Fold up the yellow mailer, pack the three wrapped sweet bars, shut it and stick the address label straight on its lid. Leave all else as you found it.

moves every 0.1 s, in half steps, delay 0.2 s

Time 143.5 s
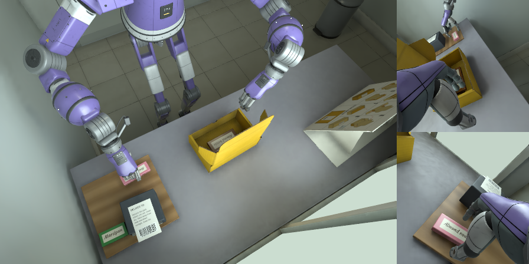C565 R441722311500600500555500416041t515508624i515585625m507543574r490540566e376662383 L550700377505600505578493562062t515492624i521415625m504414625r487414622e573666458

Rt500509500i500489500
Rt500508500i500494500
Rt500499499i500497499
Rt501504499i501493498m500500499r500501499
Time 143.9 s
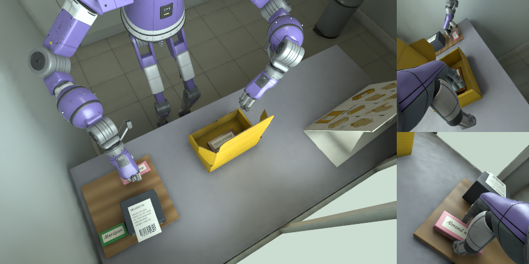C565 R442727311500600500555500416023t515520625i515573626m507543574r490540566e377664384 L550700377505600505578493562062t515492624i521415625m504414625r487414622e573666458

Rt502509498i502488497m500500497r500500497
Rt501512498i501488498
R500500500t501514498i501488498m500500497r500500497
R500498500m500500497r500500497
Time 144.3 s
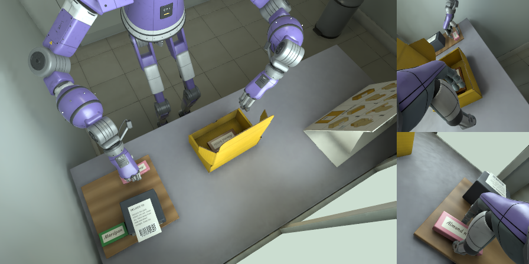C565 R442727311500600500555500416022t515520624i515570625m507544572r490540565e377664384 L550700377505600505578493562062t515492624i521415625m504414625r487414622e573666458

R498484501t501514497i502488497m500500497
R495466505m500500497r500501497
R493446511
R494434515t500512497m500500497r500501497
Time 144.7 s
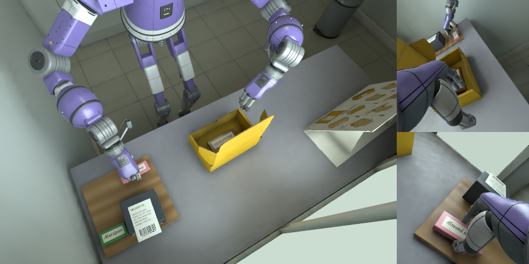C565 R442726311500600500555500416021t515521624i515570625m507544568r490540561e377663384 L550700377505600505578493562062t515492624i521415625m504414625r487414622e573666458

R499424518
R513424522
R544446528t501513498m500501498r500501499
R574474532
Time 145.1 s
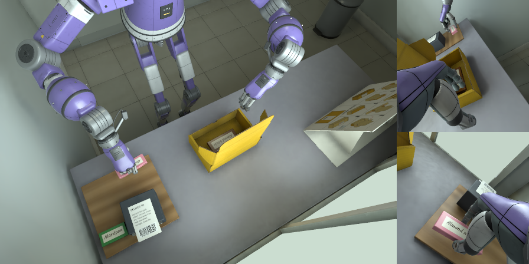C565 R441713314500600500554500416021t515521624i516570625m507544565r490541557e372656383 L550700377505600505578493562062t515492624i521415625m504414625r487414622e573666458

R594492535
R600496536500502500500
R602500537
R604500539500502500500
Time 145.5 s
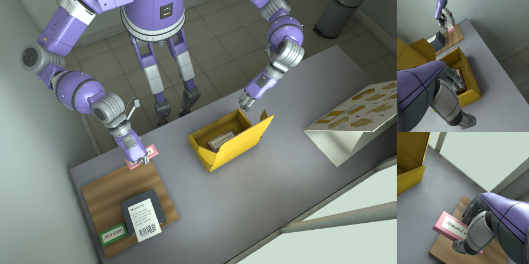C565 R454706320500600500554500416021t515521624i516570625m507545563r490542557e377660381 L550700377505600505578493562062t515492624i521415625m504414625r487414622e573666458

R599500542
R598500546
R596500552
R595500556e583530497
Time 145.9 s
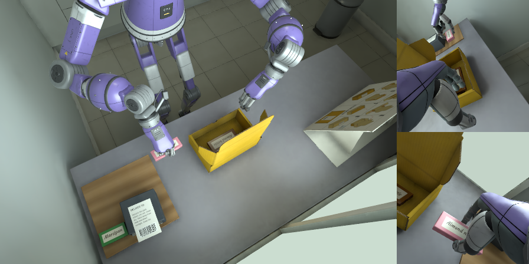C565 R475706328500600500553500415021t515521624i516570625m507545563r490542557e394672377 L550700377505600505578493562062t515492624i521415625m504414625r487414622e573666458

R593500555e585524497
R593500549500502500500e589520500
R599500542
R603498533
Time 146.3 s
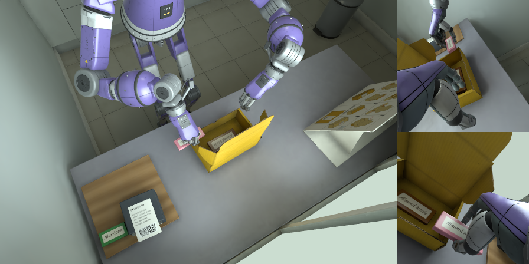C565 R495705338500600500553500415021t515521624i516570625m507545563r490542557e411679376 L550700377505600505578493562062t515492624i521415625m504414625r487414622e573666458

R607500526
R598500519
R563498512
hold
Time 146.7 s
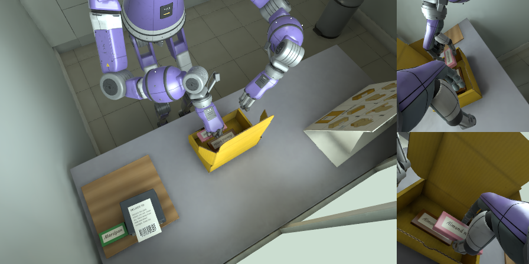C565 R516706346500600500552500415021t515521624i516570625m507545563r490542557e432681377 L550700377505600505578493562062t515492624i521415625m504414625r487414622e573666458

R500500500
hold
hold
R504500501 L504500501 B500499500
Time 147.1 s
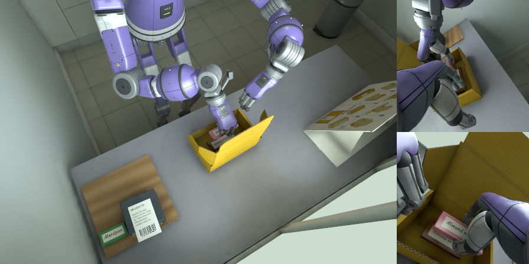C565 R524705347500600500552500415021t515521624i516570625m507545563r490542557e440680378 L550700377505600505578493562062t515492624i521415625m504414625r487414622e573666458

R507500504t503513497r500501499 L507500504 B500497500
R511500507 L511500507 B500494500
R514500508 L514500510 B500491500
R518500511 L518500511 B500489500
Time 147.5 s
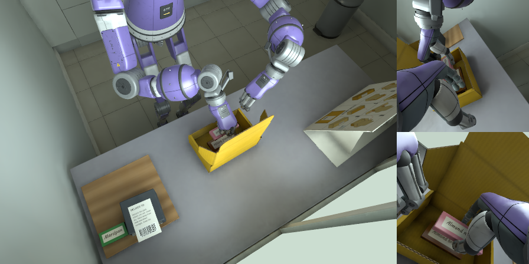C565 R525705347500600500552500415021t515521624i516570625m507545563r490543556e440680378 L550700377505600504578493562062t515492624i521415625m504414625r487414622e572666458

R522500512t500513498 L522500512 B500487500
R523498514 L526500513 B500486500
R527498515 L527500515 B500485500
R529500516 L528500518 B500484500
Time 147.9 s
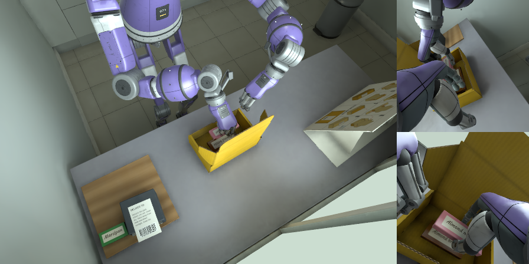C565 R524706347500600500552500415021t517521624i516570625m507545563r490543556e440680377 L550700377505600504578493562062t515492624i521415625m504414625r487414622e570665459

R529500516e524494502 L527500517 B500483500
R525500515 L527500515 B500484500
R525500515 L525500515 B500485500
R525498515 L526500513 B500486499
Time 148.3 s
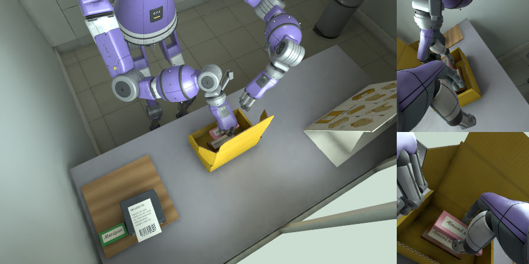C565 R524706347500600500552500415021t516521624i516570625m507545563r490543556e439679374 L550700377505600504578493562062t515492624i521415625m504414625r487414622e566664459

R523498514 L524500512 B500488499
R518500511 L518500511 B500490500
R514500508 L513500507 B500492500
R511500507 L511500507 B500494500
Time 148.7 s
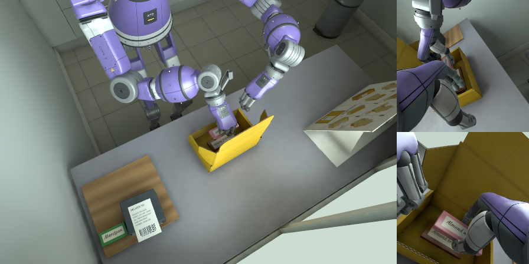C565 R524705347500600500552500415021t516521624i516570625m507545563r490543556e439679373 L550700377505600504579493561062t515492624i521415625m504414625r487414622e562663458

hold
R502500500
hold
hold
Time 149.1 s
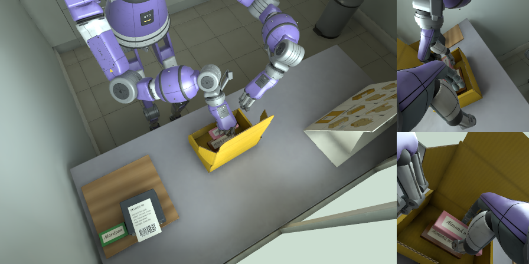C565 R524705347500600500552500415021t516521624i516570625m507545563r490543556e438678372 L550700377505600505579493562062t515492624i521415625m504414625r487414622e560662458

L500500500
hold
hold
hold
